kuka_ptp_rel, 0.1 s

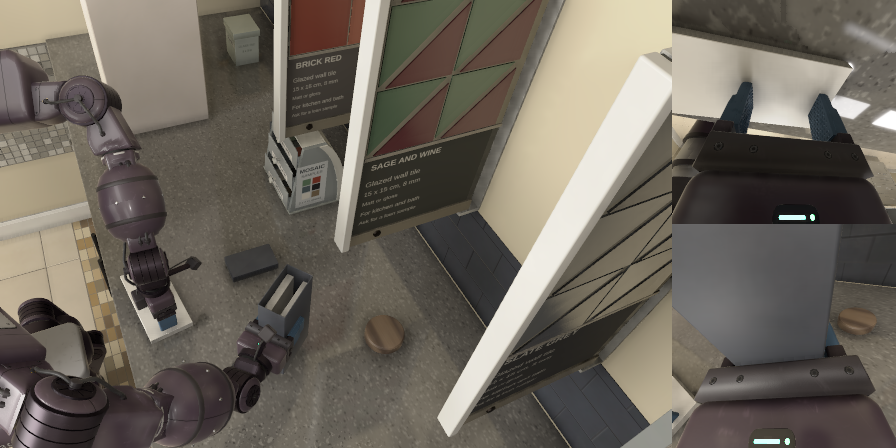R joints 85 82 -118 93 -103 -47 17, 668 -395 1074, 79 62 -1, 62 -79 1, 58. L joints 111 3 -111 83 -72 51 -79, 452 -194 937, 1 0 -100, 13 -99 0, 70. Torso joints 260. Camera 429 -949 2077, 34 56 -76, 90 -42 9

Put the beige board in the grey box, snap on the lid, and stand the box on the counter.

R: PTP_REL {A1 -0.09, A2 0.01, A3 -0.02, A4 0.03, A5 0.01, A6 -0.08, A7 -0.06}
R: GRIP(48.5)
L: PTP_REL {A1 -0.51, A2 -0.05, A3 1.01, A4 2.06, A5 -2.39, A6 0.58, A7 5.19}
L: GRIP(70.0)
